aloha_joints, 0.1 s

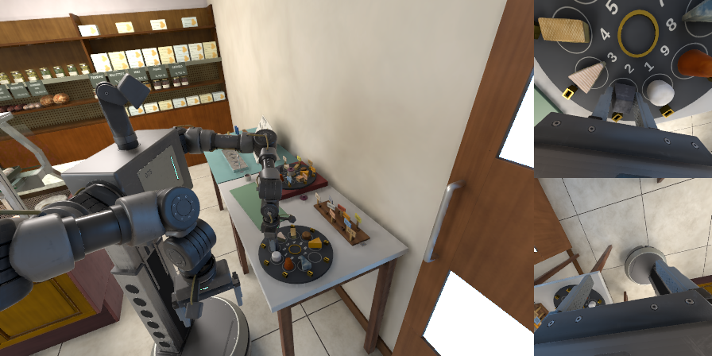R joints 136 51 -130 129 -71 19 -137, 410 -360 1141, 0 0 -100, -88 -47 0, 110. L joints 85 10 -113 95 -67 -6 -9, 478 86 893, 0 0 -100, -5 -100 0, 35. Torso joints 831. Base. Camera 628 -663 1667, -17 85 -50, 99 14 -9
[1.489, 0.173, -1.970, 1.653, -1.167, -0.113, -0.152, 0.32, 2.365, 0.899, -2.276, 2.251, -1.244, 0.331, -2.398, 1.00, 0.831, 0.000, 0.000, 0.000]

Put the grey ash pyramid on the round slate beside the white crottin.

[1.478, 0.172, -1.975, 1.645, -1.161, -0.122, -0.159, 0.30, 2.365, 0.899, -2.276, 2.251, -1.244, 0.331, -2.398, 1.00, 0.831, 0.000, 0.000, 0.000]
